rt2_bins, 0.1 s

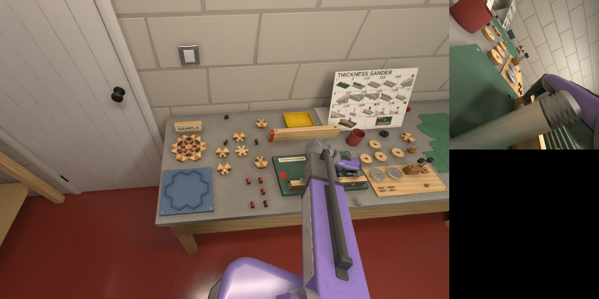R 631 -168 48, -22 -48 -85, 34 -85 39, 17, tips 15 23 122, 15 75 123, 6 35 82, -9 31 76, -18 31 68. Base. Camera 27 196 831, 57 20 -80, 33 -94 0

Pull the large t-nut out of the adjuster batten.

0 128 128 128 128 128 128 212 128 128 128 128 128 128 128 128 128 128 128 128 128 128 128 128 128 128
